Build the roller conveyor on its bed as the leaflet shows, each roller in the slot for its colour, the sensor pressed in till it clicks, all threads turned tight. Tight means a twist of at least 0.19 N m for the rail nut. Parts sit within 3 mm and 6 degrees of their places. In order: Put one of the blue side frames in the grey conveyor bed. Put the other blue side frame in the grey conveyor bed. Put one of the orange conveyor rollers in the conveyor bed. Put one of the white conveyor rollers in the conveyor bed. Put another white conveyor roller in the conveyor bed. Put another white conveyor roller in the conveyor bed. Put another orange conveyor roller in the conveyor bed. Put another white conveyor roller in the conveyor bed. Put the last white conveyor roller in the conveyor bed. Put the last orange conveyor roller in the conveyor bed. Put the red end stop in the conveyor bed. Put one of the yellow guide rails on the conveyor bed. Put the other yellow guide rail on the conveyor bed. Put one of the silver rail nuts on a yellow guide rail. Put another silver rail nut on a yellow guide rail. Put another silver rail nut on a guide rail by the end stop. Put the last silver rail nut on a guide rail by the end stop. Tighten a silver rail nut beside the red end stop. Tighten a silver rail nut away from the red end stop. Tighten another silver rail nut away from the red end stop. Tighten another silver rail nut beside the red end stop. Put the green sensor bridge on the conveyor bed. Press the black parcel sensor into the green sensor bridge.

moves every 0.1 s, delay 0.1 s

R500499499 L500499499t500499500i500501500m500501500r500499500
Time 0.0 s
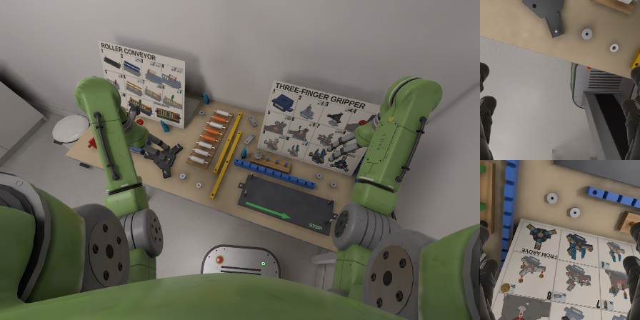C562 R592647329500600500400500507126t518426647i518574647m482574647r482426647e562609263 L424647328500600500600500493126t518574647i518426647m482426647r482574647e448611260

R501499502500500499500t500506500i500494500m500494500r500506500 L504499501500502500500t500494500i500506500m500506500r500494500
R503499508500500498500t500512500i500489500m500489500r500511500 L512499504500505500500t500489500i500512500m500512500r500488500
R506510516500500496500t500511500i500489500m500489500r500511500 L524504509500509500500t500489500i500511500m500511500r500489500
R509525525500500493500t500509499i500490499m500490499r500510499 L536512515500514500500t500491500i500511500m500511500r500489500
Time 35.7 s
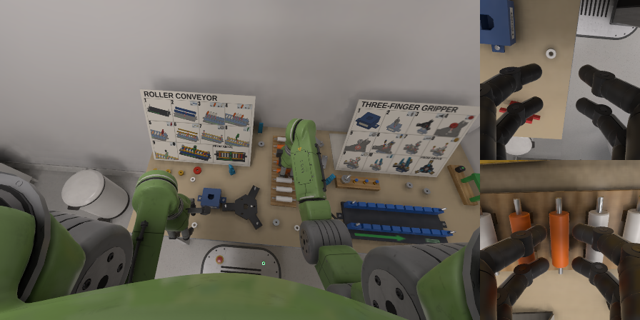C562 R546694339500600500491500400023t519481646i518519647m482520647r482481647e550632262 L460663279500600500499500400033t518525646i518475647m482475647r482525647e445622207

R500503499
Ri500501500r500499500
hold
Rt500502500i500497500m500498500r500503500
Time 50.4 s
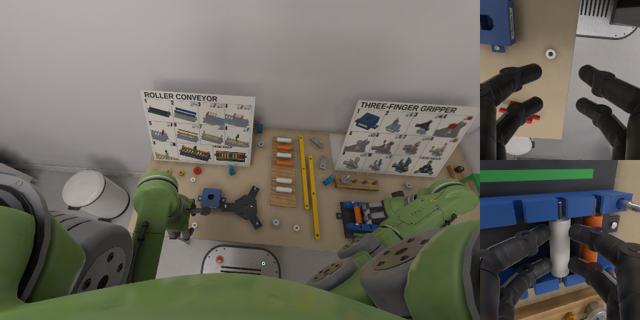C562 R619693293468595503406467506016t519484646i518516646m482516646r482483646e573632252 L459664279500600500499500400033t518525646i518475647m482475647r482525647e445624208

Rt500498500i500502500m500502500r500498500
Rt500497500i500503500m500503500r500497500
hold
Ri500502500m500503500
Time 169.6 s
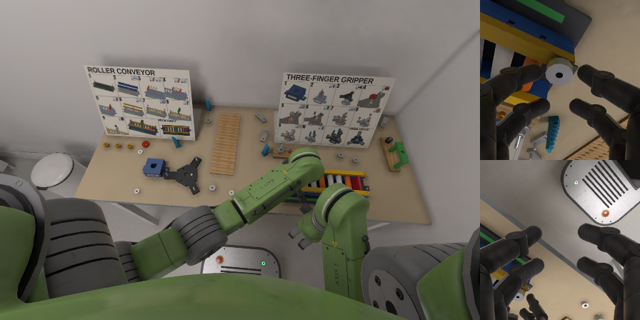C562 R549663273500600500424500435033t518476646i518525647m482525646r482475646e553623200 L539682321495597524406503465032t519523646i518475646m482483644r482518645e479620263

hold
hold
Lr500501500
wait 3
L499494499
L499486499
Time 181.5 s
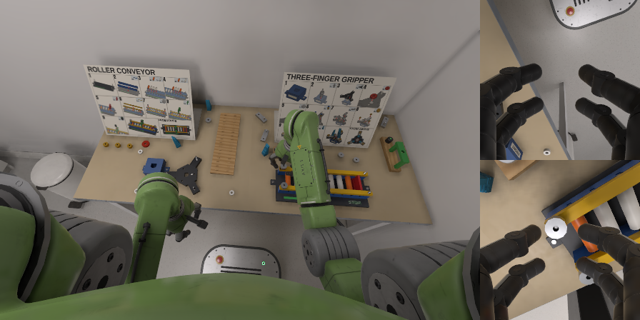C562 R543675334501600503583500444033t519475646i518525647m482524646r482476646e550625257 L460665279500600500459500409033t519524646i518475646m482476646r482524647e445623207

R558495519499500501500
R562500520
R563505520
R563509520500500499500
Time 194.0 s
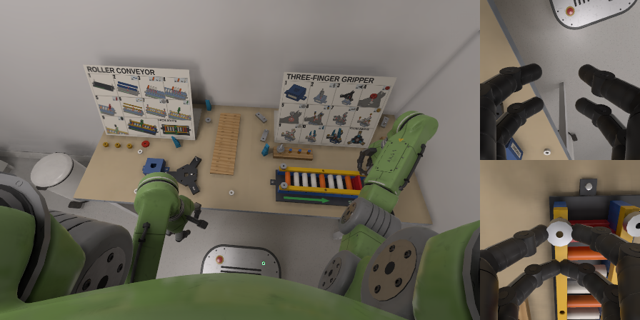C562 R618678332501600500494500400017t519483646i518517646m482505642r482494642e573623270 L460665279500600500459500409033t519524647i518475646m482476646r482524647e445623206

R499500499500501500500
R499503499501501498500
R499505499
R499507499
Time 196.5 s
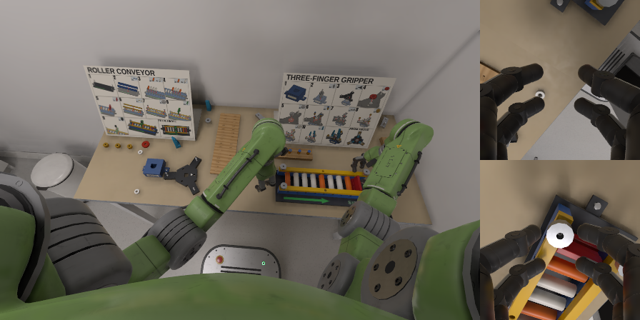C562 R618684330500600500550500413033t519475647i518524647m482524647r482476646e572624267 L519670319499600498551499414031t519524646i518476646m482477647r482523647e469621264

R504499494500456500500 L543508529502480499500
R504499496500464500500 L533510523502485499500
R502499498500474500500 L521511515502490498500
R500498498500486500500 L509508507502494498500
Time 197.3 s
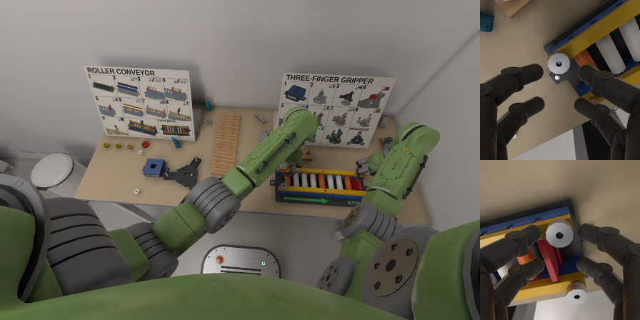C562 R621684327500600500596500471033t519475647i518524647m482525647r482475646e573621266 L540676333500600500577500436031t519524646i518476646m482477647r482523647e485616278

hold
hold
L498499499
L497499499
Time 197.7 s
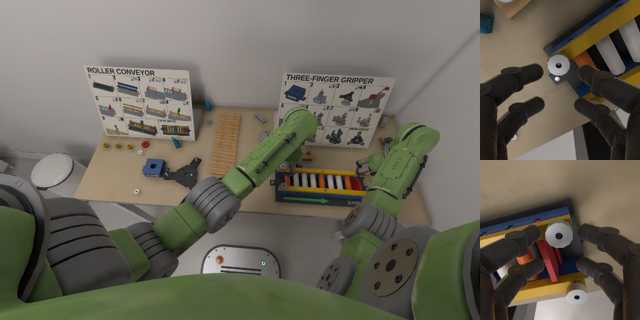C562 R621684327500600500596501471033t519475647i518524647m482525647r482475646e573621266 L540676333500600500576500436031t519524646i518476646m482477647r482523647e485616278

hold
hold
L499499499
hold
R499498499 L499499499500497500500
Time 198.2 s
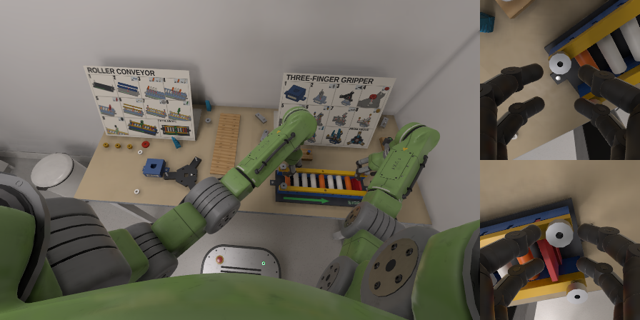C562 R621684327500600500596500471033t519475647i518524647m482525647r482475646e573621266 L540676333500600500576500435031t519524646i518476646m482477647r482523647e485616278

R499497499500499499500 L500499498500493500500
L501499498500489500500
L501500498500486500500
L501501498500484500500
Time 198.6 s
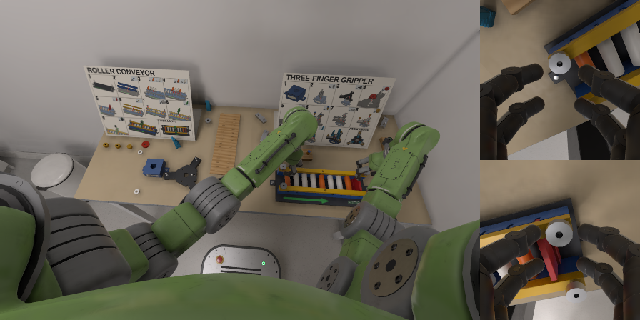C562 R621683327500600500596500472033t519475647i518524647m482525647r482475646e573621266 L540676333500600500581500441031t519524646i518476646m482477647r482523647e485615278

L501501498500484500500e501501500
L501501498500484500500
L501502498500484500500
R499498500 L501504498500485500500
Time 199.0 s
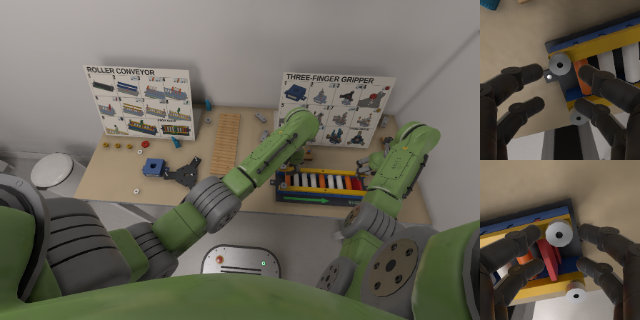C562 R621683327500600500596500472033t519475647i518524647m482525647r482475646e573621266 L541676332500600500593500463031t519524646i518476646m482477647r482523647e486614278

L500508497500487500500
L499512498500490500500
L499515499
L499513499
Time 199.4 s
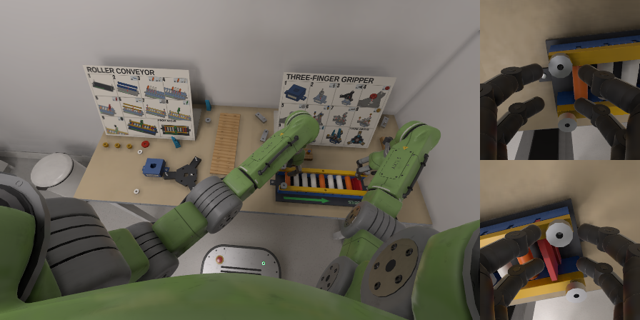C562 R621682327500600500596500472033t519475647i518524647m482525647r482475646e573621266 L541678332500600500598500480031t519524646i518476646m482477647r482523647e486615278

hold
hold
L499499499
hold
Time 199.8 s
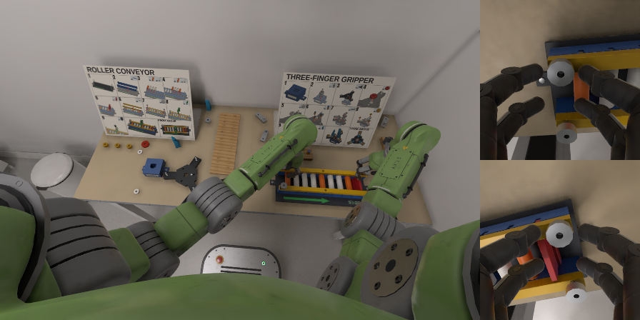C562 R621683327500600500596500472033t519475647i518524647m482525647r482475646e573621266 L541683332500600500598500482031t519524646i518476646m482477647r482523647e486616278

hold
R499499499t500503500i500497500m500497500r500502500 Lt500498500i500503500m500503500r500497500
Rt500509500i500491500m500492500r500508500 Lt500492500i500508500m500509500r500492500
Rt500511500i500489500m500489500r500511500 Lt500496500i500502500m500502500r500498500
Rt500503499i500495499m500495499r500504499 Lt500493498i500512496m500512496r500488496
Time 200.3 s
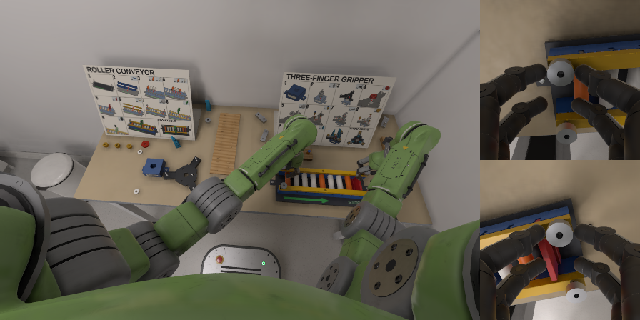C562 R621683327500600500596500472022t519481647i518519647m482520647r482480646e573621266 L541683332500600500598500482022t519519646i518481647m482481647r482519647e486616278

Rt500511495i500484493m500485493r500515494 Lt500484493i500525489m500524489r500475489
Rt500521489i500470484m500473485r500526486 Lt500474487i500536480m500535480r500465480
R499499499500505500500t500526486i500463478m500469481r500531482 L499499500501504500500t500474487i500536480
R496498501500525500500i500464479m500478487r500522487 L496499501501524499500t500473487i500536479m500525485r500475485
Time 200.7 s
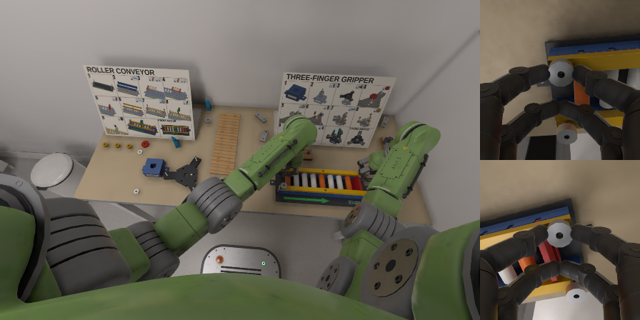C562 R621683327500600500596500472018t519483646i518517646m482505641r482494641e573621266 L541683332500600500598500482017t519517645i518484645m482495641r482505641e486616278

R493498503500547500500t500527486i500462478m500477486r500524486e499501502 L493499502500545499500
R493498505500559500500 L492499504500556500500i500537479
R494498506500562500500 L492499506500559500500
R495498508500563500500 L494499507500560500500
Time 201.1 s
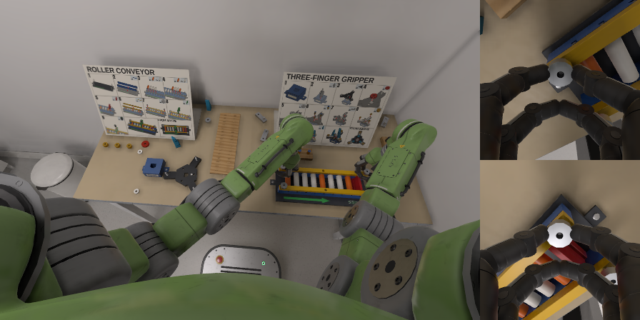C562 R619683329500600500557500418017t519484646i518516646m482504641r482495641e572622267 L539683333500600500569500427016t519516645i518484645m482495642r482505642e485618278

R497498508500562499500 L496499508500559500500
R499498508501562499500 L498499508500559500500
R501498508501562499500 L500499508500559500500
R504498508500562500500 L502499508500559499500
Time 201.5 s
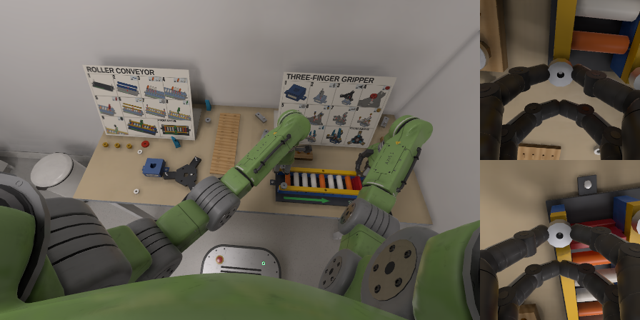C562 R618683333500600500472500404017t519484646i518516646m482504641r482495641e573624269 L538683337500600499490499401016t519516645i518484645m482495642r482505642e485619280

R505498507500562500500 L504499507500559499500
R507498505500562500500 L505499505500559500500
R508498503500562500500 L506499504501559500500
R508498501500562499500 L507499502500559500500
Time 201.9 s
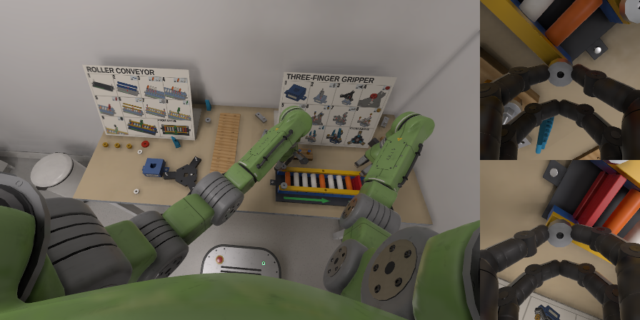C562 R620683335500600500412499452016t519484645i518517646m482504641r482495641e575626273 L539683340500600499425499434016t519516646i518484645m482495642r482505642e487619283

R508498499500562499500 L508499500500559500500
R508498497500562499500 L508499498500559500500
R508498495500562500500 L508499497500559500500
R506498493500561500500 L507499495500559500500
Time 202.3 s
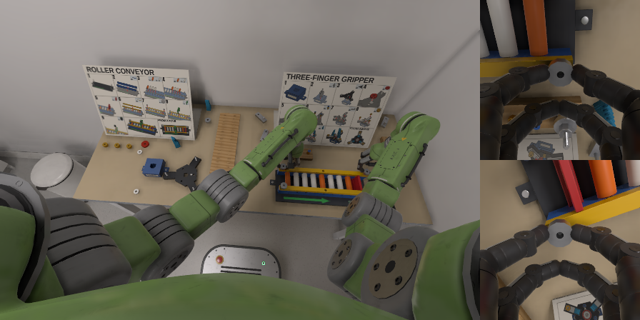C562 R624683335500600499413500549016t519484645i518517646m482504641r482495641e577627274 L543683341499600500403499523016t519516646i518484645m482495642r482505642e490619285

R505498492500562499500 L506499493500559499500
R503498491500562499500 L504499492500559499500
R502497490500562500500 L503499491500559500500
R499498490500562500500 L501499490500559500500
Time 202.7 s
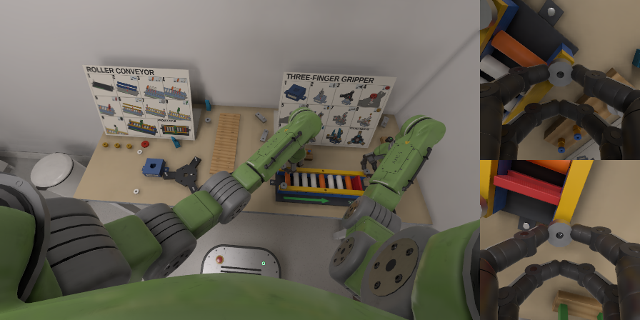C562 R626683332500600500483500599016t519484646i518516646m482504641r482495641e578629272 L546683339500600500453500588016t519516646i518484645m482495642r482505642e491620284

R498498490500562500500 L499499490500559500500
R495498491500562500500 L497499490500559500500
R494498492500562500500e499502498 L495499490501559500500e497512494
R492498494500562500500e499498498 L493499491501559500500e496513495
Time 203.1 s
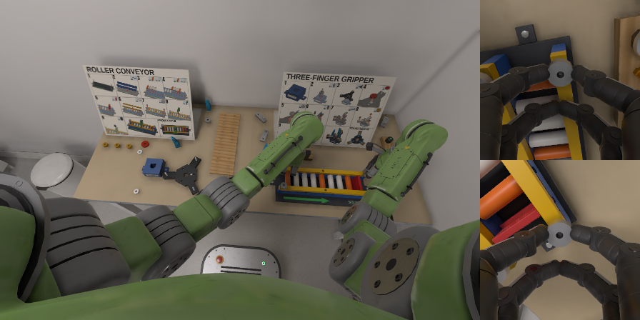C562 R625683329500600500566500575016t519484646i518516646m482504641r482495641e577632270 L546683335500600500536500593016t519516646i518484645m482495642r482505642e490623282

R492498495500558500500 L492499493500559500500
R494498497500537499500 L491499495500559501500
R497498498500515500500 L491499496500555500500
L493499498500536500500
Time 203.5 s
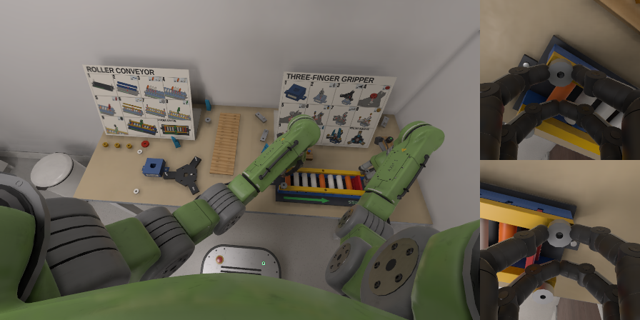C562 R623683327500600500598500519016t519484646i518516646m482504641r482495641e575633268 L544683332500600500594500535016t519516646i518484645m482495642r482505642e488628279

R500498499500500500500
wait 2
Rt500514494i500479491m500488494r500513494 Lt500486494i500520491m500513493r500487493
Rt500499500i500499500m500499500r500501500 Lt500499500i500501500m500501500r500499500
Ri500501500m500501500r500499500 Lt500501500i500499500m500499500r500501500
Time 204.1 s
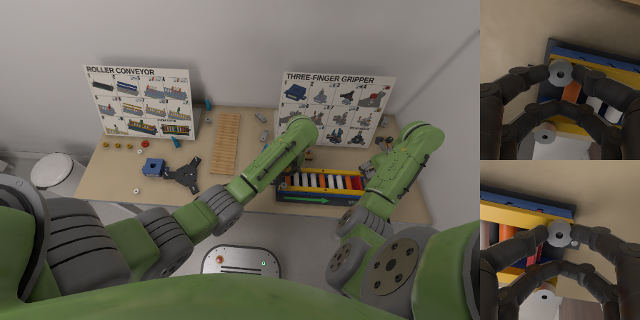C562 R623683327500600500598500518017t519483646i518516646m482505641r482494642e575633268 L543683332500600500599500514017t519517646i518484646m482495642r482505642e487629279

Rt500499500i500502500m500501500 Lt500501500i500499500m500499500r500501500
Rt500500499i500502499m500501499r500499499 Lt500501500i500499500m500499500r500501500
Rt500499500i500502500m500502500r500498500 Lt500502500i500498500m500498500r500502500
Rt500496500i500504500m500510502r500491502 Lt500505500i500495500m500490502r500510502
Rt500495500i500504500m500512504r500488503 Lt500505500m500488503r500513503
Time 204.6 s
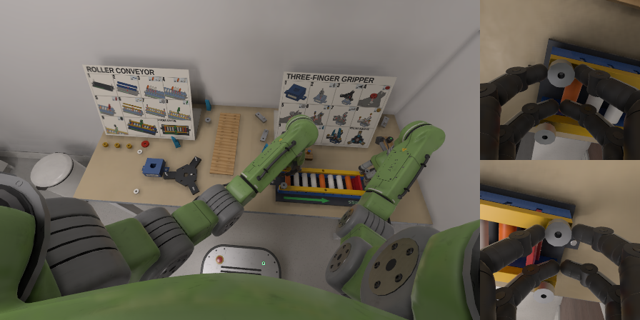C562 R623682327500600500598500518024t519479646i518519646m482508642r482491642e575633268 L543683332500600500599500514024t519520646i518480646m482491643r482508643e487628279

Rt500497500m500512504r500489503 Lt500502500m500489503r500512503
Rt500500501i500502500r500492502 Lm500493502r500508502
R500499500500487500500m500505502r500496502 L501499499500487500500m500496501
R504499501500463500500t500501500m500503501r500497501 L505499501500464500500
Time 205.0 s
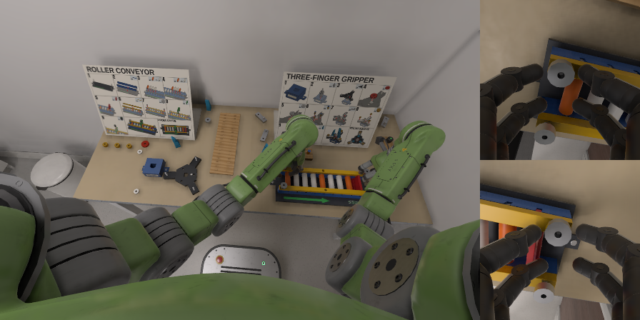C562 R623682327500600500598500518031t519476647i518523646m482520646r482479645e575633268 L543683332500600500599500514031t519524646i518477646m482479646r482521646e487628279

R507499503500446500500 L507499503500446500500m500498500
R507498505500440500500 L507499505500440500500
R504499506500440500500 L505499506500439500500r500501500
R503498508501439500500 L503499507501439500500
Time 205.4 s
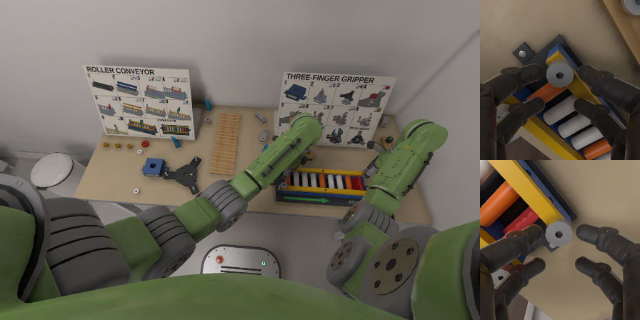C562 R626682329500600499558501581030t519477647i518523646m482523647r482477646e577631270 L546683334500600500561500579031t519524646i518476646m482477646r482523646e489625281

R501498508501439500500 L501498508501439500500
R499498508500439500500 L499499508500439500500
R497499508500439500500 L497499508500439500500
R495499508501439500500 L495499507500439500500
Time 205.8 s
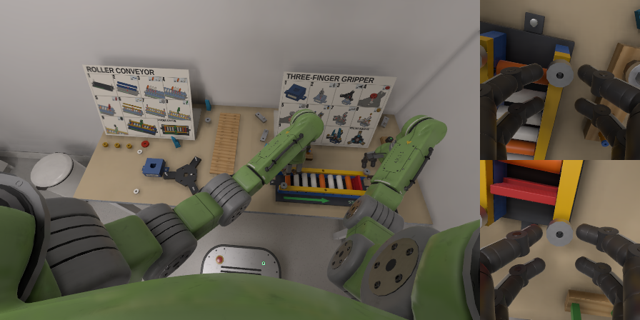C562 R626682333500600499474500597030t519477647i518523646m482523647r482476646e578628272 L546683338499600500477500597031t519524646i518476646m482476646r482523646e491622283

R493499506501439500500e499499504 L494499506501439500500
R492498505500440499500 L492499505501439500500
R491498503500439499500 L491499504500439500500
R490498501500439500500 L490499502500439499500
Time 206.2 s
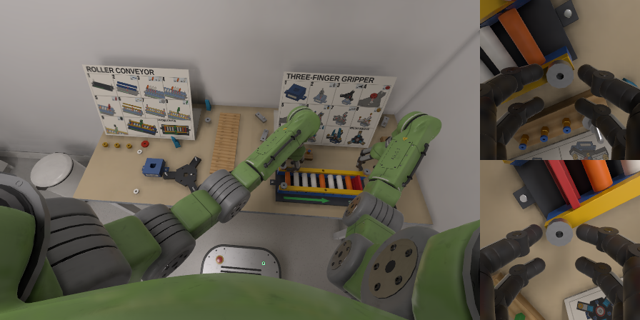C562 R624682336500600500409500542030t519477647i518523646m482523647r482476646e578626274 L544683340499600500410499544031t519524646i518476646m482476646r482523646e491619284

R489500499500440500500 L490500499500439499500
R490499498500440500500 L490499497500439500500
R491499496500439500500 L491499496500439500500
R492499494500439500500 L491499494500439500500
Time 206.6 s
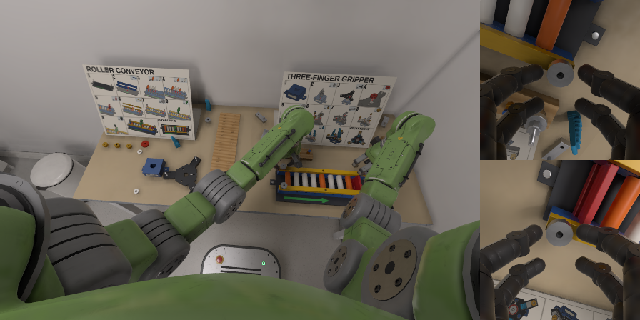C562 R620682335500600500410500457030t519477647i518523646m482523647r482476646e575625273 L540683340500600500409500459031t519524646i518476646m482476646r482523646e488618284

R493499492500439500500 L492499493500439500500
R494499491500439500500 L494499492500439500500
R496499490500439500500 L496500490500439500500
R498499490500440500500 L498499490500439500500
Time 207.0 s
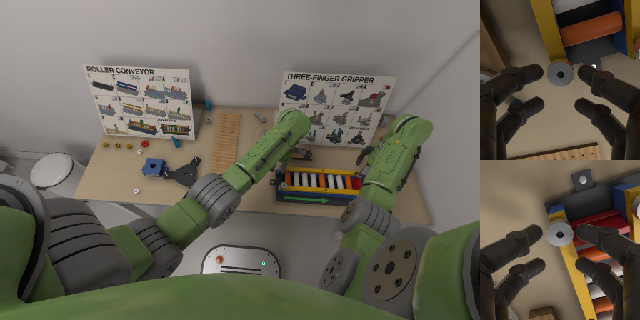C562 R618682333500600500466500406030t519477647i518523646m482523647r482476646e573624270 L538683338500600500464500407031t519524646i518476646m482476646r482523646e485617281

R501499490500440500500 L500499490500439500500
R503499490500439500500 L502499490500439500500
R504499492500439500500 L504500491500439500500
R505499493500439500500 L506499493500439500500
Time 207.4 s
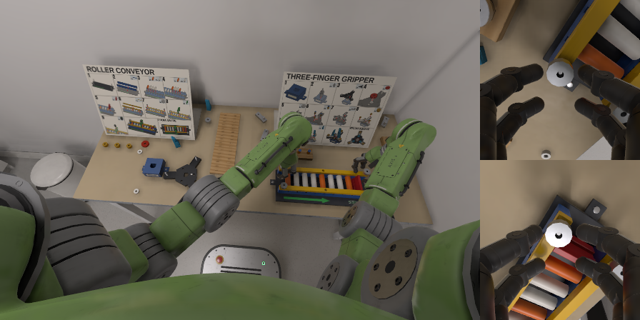C562 R619682329500600500559500420030t519477647i518523646m482523647r482476646e572622267 L539683334500600500558500419031t519524646i518476646m482476646r482523646e485614279

R505499495500452500500 L505499495500452500500
R502499497500476500500 L502499497500476500500
hold
hold
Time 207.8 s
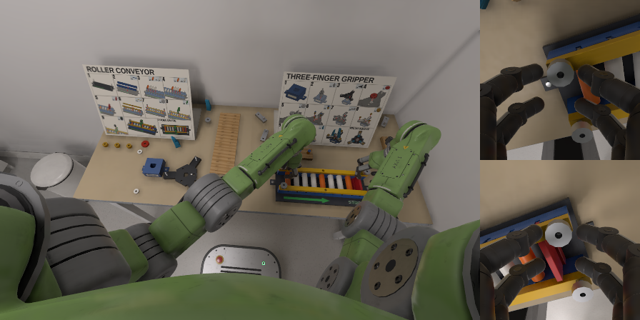C562 R621682327500600500593500462030t519477647i518523646m482523647r482476646e573620267 L540683332500600500592500461031t519524646i518476646m482476646r482523646e486611278

R499499499500500500500
R499499499
hold
Rt500505500i500496500m500494500r500505500 Lt500495500i500504500m500505500r500495500
Rt500511500i500490500m500490500r500511500 Lt500489500i500510500m500510500r500489500
Rt500504499i500495499m500494498r500505499 Lt500497499i500504499m500505499r500495499
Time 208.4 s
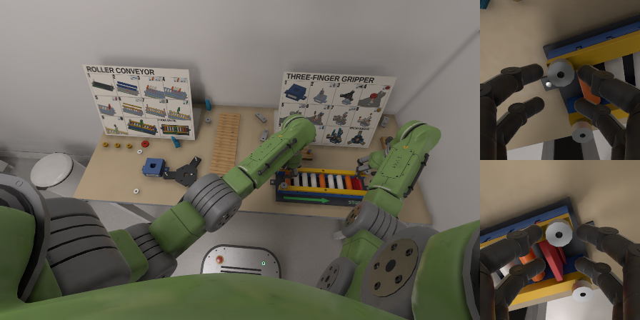C562 R621682327500600500593500462030t519477647i518523646m482523647r482477646e573620267 L540683332500600500592500460031t519523646i518476646m482477646r482523646e486611278

Rt500511495i500484494m500483493r500516493 Lt500489496i500516494m500516494r500484494
Rt500521489i500471485m500473485r500527485 Lt499480490i500529486m500527486r500473486
Rt500526487i500464480m500469482r500531482 Lt499474486i500535480m500532481r500469481
R497498500500513500500m500478486r500522487 L497499500500513500500t500475487i500534481m500522486r500478486
